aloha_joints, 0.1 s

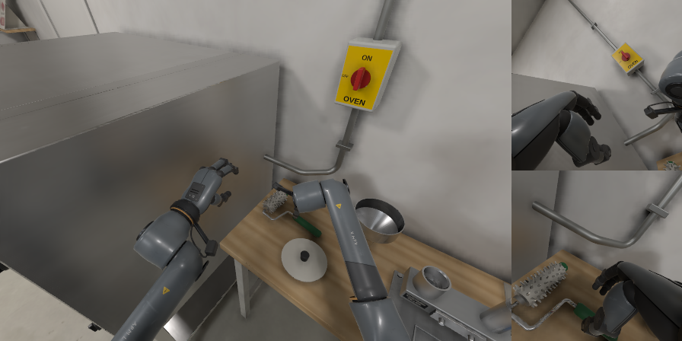R joints 27 -1 -11 85 164 77 -131, 648 -33 89, 11 15 -98, 89 -45 3, 53, tips 17 11 124, 27 80 125, 6 81 125, -16 81 121. L joints -18 21 -17 136 -15 -23 31, 524 176 283, 79 -21 -57, -57 8 -82, 47, tips 17 -15 123, 26 -79 124, 6 -79 125, -13 -41 66. Torso joints 705. Base. Camera 133 19 670, 75 16 -64, 21 -98 0
[-0.311, 0.363, -0.304, 2.370, -0.263, -0.394, 0.547, 0.49, 0.017, -0.015, 0.123, 0.026, -0.079, 0.124, 0.006, -0.079, 0.125, -0.013, -0.041, 0.066, 0.475, -0.017, -0.198, 1.491, 2.869, 1.346, -2.283, 0.55, 0.017, 0.011, 0.124, 0.027, 0.080, 0.125, 0.006, 0.081, 0.125, -0.016, 0.081, 0.121, 0.705, 0.000, 0.000, 0.000]

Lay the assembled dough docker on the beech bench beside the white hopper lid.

[-0.310, 0.363, -0.304, 2.370, -0.263, -0.394, 0.547, 0.50, 0.017, -0.015, 0.123, 0.026, -0.079, 0.124, 0.006, -0.079, 0.125, -0.013, -0.041, 0.066, 0.488, -0.021, -0.199, 1.559, 2.871, 1.427, -2.302, 0.59, 0.017, 0.009, 0.124, 0.027, 0.083, 0.125, 0.006, 0.083, 0.125, -0.016, 0.083, 0.121, 0.705, 0.000, 0.000, 0.000]
